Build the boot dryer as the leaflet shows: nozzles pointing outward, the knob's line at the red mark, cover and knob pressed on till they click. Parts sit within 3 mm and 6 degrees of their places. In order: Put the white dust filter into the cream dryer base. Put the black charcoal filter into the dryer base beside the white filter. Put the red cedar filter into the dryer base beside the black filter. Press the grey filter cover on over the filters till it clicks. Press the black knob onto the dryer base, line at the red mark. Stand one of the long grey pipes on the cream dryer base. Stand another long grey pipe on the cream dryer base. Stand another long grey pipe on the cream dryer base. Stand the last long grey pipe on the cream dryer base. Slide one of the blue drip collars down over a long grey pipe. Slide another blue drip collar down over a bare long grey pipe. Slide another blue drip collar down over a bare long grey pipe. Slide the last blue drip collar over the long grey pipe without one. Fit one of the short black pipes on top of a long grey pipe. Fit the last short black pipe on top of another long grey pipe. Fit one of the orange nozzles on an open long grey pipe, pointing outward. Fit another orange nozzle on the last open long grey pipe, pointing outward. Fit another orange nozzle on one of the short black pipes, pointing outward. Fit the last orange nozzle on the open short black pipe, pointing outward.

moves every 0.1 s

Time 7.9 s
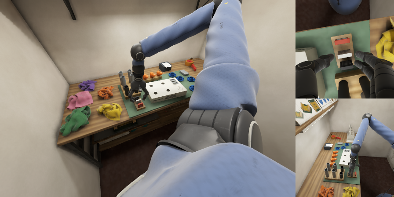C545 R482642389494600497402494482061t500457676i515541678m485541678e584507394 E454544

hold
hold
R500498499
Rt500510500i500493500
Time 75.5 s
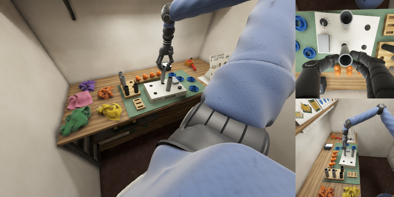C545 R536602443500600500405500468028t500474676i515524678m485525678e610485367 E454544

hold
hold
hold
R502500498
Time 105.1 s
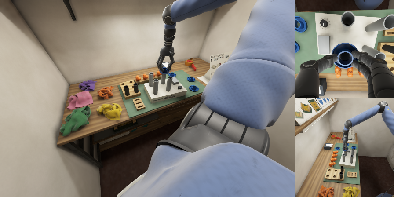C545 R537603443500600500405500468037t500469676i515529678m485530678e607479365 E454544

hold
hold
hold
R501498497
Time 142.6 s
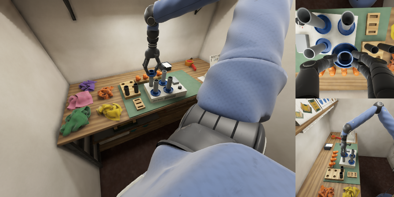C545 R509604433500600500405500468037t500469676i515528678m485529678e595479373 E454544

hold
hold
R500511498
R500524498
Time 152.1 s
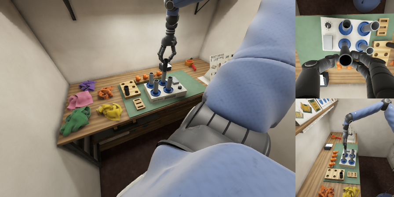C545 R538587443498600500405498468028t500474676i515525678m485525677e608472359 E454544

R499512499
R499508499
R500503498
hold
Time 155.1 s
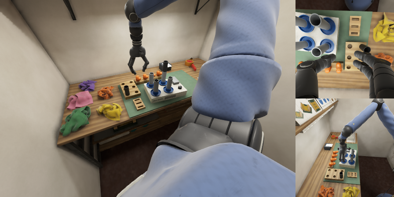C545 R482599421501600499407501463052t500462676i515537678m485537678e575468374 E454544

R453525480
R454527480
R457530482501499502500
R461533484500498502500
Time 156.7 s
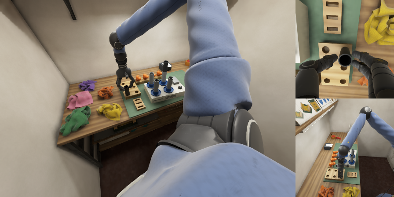C545 R457630411500600500408500460039t500468676i515530678m485531677e549485391 E454544

R500498498t500504500i500495500m500496500
Rt500504500i500495500m500496500
Rt500504501i500495500m500496501
Rt500499501i500495500m500496501
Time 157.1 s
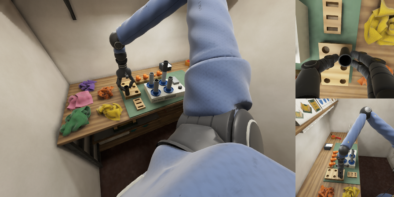C545 R457630411500600500409500460033t500471676i515526678m485527678e549485392 E454544

Ri500501500m500496500
Rt500502500i500499500m500499500
R500496499t500510497i500495498m500496498
R500485499t500517495i500489497m500492497
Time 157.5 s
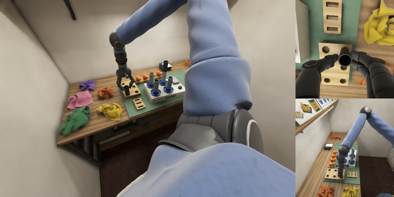C545 R457629411500600500409500460031t500472677i515525678m485526678e549485391 E454544

R501471499t500513496i500490497
R507459501501501500500t500513496i500488497m500490497
R515452505
R524453509500502500500t500514495i500488496m500489496
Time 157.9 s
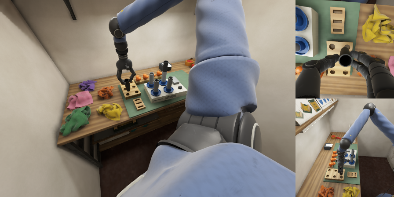C545 R461612413499600501408500461029t500473676i515524678m485526678e557478386 E454544

R531457512t500516494i500487495m500487496
R536461515500502499500t500518494i500485495m500486496
R536461516500502499500t500519493m500486496
R537463516500503499500e531496488
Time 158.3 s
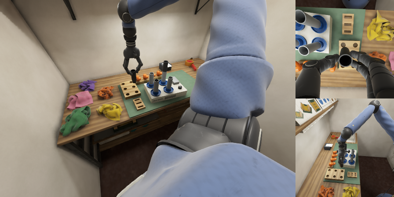C545 R476596420499600500407499463028t500474676i515524678m485525678e572474379 E454544

R539464516500503499500t500518493e529497488
R540465516e527496486
R541466517500502498500e524496485
R542469518500503498500e517488481
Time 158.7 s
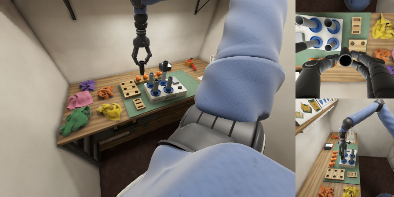C545 R490583427499600500406499466028t500474676i515524678m485526678e586472373 E454544

R541475517e512482479
R532490513e509490488
R521506508501501499500e506503499
R510510504
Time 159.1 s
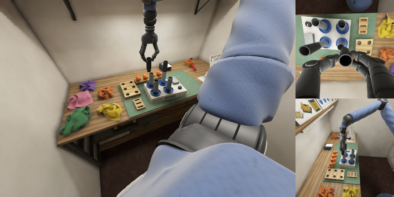C545 R504580433499600500405499469028t500474676i515524678m485526678e591469367 E454544

Rt500513496i500489497m500489497
hold
Rt500512496m500490497
hold
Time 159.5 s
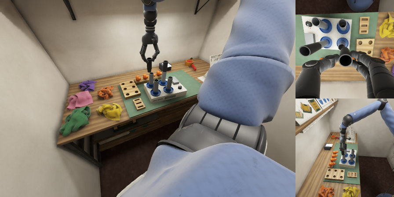C545 R505581433500600500405500469029t500474676i515524678m485526678e592469367 E454544

hold
R506501499499500500500
R511502499498500501500
R512503499
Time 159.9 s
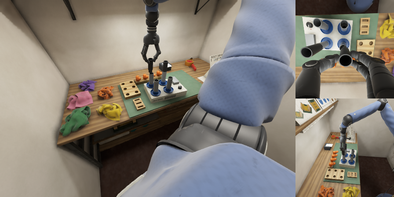C545 R508581433499600499405498469029t500474676i515524678m485526678e594470367 E454544

R510503498499500501500
R505503498
R502503498
R500505499
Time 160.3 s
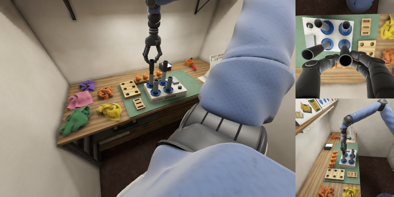C545 R510584433498600498405498469029t500474676i515524678m485526678e596472367 E454544

R500506499
R500509498
R500512498
R500512499
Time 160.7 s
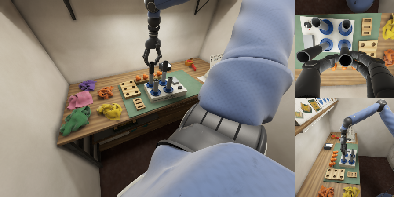C545 R510589433498600498405498469029t500474676i515524678m485526678e596474369 E454544

R500509499
R500503498
hold
Rt500514495i500487496m500488496
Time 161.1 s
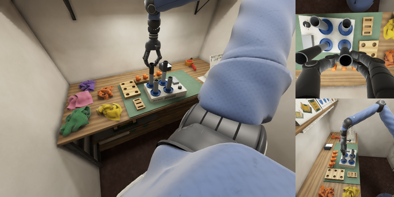C545 R510590433498600498405498469029t500474676i515524678m485526678e597475370 E454544

Rt500513496i500488496m500489497
Rt500511497i500491497m500491498
Rt500504499i500497499m500497499
R500498498t500499500i500501500m500501500
R500497498t500498500i500502500m500502500
R500496498t500497500i500503500m500503500
Rt500496500i500504500m500504500
Rt500490500i500511500m500510500
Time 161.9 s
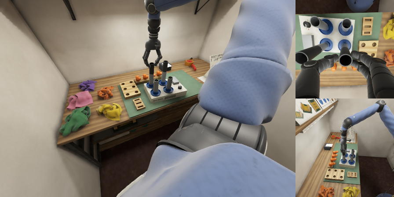C545 R510590433498600498405498469036t500470676i515528678m485529678e597475369 E454544

Rt500492500i500509500m500507500
Rm500505500
hold
R500496499t500499500i500502500m500502500
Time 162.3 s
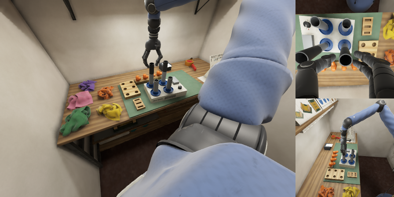C545 R510590433498600498405498469051t500462677i515536678m485536678e597475369 E454544

R500485499t500499500
R498474500500496500500m500501500
R491475506501484500500
R482486513500471500500
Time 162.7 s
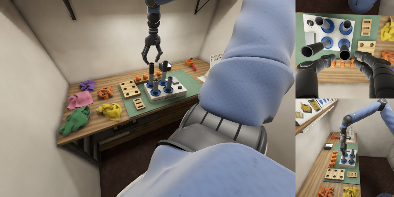C545 R508582435498600498409498459053t500461677i515538678m485537678e593470367 E454544

R478500518500464499500
R478510518501461499500
R481514516501461500500
R483513514501461501500
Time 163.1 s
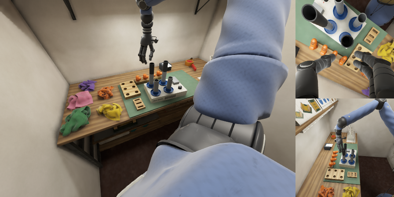C545 R500585442501600497444498417053t500461677i515538678m485537678e578465370 E454544

R484512513501461501500e481510516
R485513512501461501500e483512516
R486514512501462501500e486515517
R485514511501462501500e484512516
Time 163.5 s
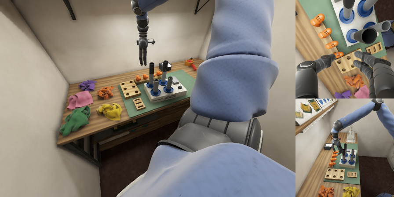C545 R494591448501600498491498400053t500461677i515538678m485537678e569468375 E454544

R485514511501461501500e484512515
R486514510501461501500e485514515
R487514510501461501500e484512513
R487515510501461501500e487515515
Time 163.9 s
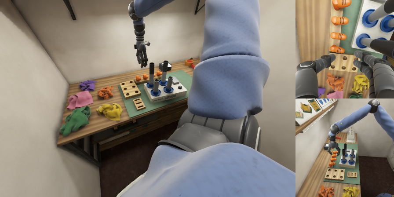C545 R487599454501600498552498415053t500461677i515538678m485537678e562472380 E454544

R487516510502462501500e485514514
R488518509501462501500e487516514
R488518509501461501500e486517514
R489520509501461501500e485516513
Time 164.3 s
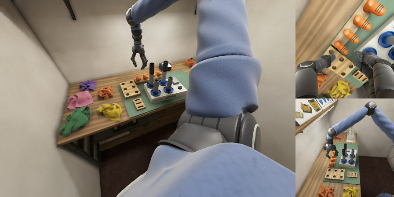C545 R481607458501600499590499457054t500461677i515538678m485537678e556477385 E454544

R490522508501461501500e487519514
R490524507501462501500e486517513
R492527506501463501500e484516512
R493529504500465500500e488521514
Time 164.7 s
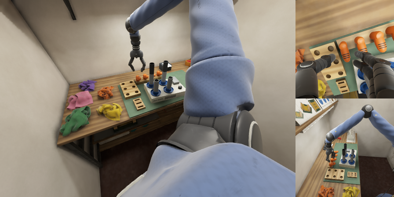C545 R477618462500600500599500512054t500461677i515538678m485537678e549482389 E454544

R496527501500473500500e494522514
R499523500501482501500
R500513499501491501500
hold
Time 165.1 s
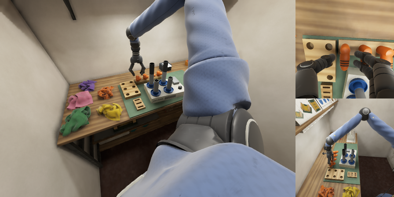C545 R476628463500600500592500540054t500461677i515538678m485537678e548487392 E454544

hold
hold
R501508500500501500500t500504500i500495500m500496500
R501517500500502500500t500505500m500495500
